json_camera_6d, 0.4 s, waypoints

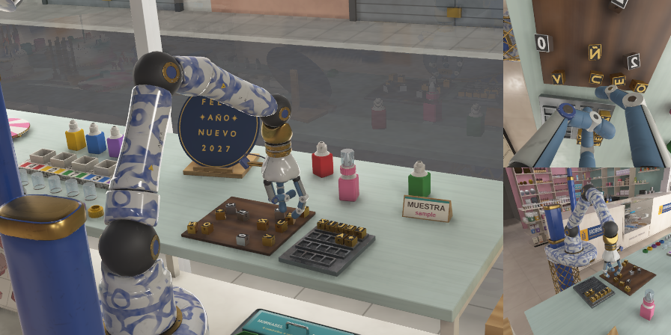R 76 102 1960, 9 91 40, 82 -30 49, 36, tips 0 28 103, 20 11 146, -23 13 147. Base. Camera 938, -9 -92 -39
{"arm": {"position": [0.076, 0.102, 1.960], "rotation": [-0.561, -0.281, 0.779, 0.822, -0.295, 0.487], "gripper": 0.036, "thumb": [0.000, 0.028, 0.103], "index": [0.020, 0.011, 0.146], "middle": [-0.023, 0.013, 0.147]}, "base": [0.000, 0.000, 0.000]}

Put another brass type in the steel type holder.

{"arm": {"position": [0.023, 0.105, 1.994], "rotation": [-0.904, -0.096, 0.416, 0.419, -0.392, 0.819], "gripper": 0.035, "thumb": [0.000, 0.028, 0.102], "index": [0.019, 0.011, 0.146], "middle": [-0.023, 0.013, 0.147]}, "base": [0.000, 0.000, 0.000]}
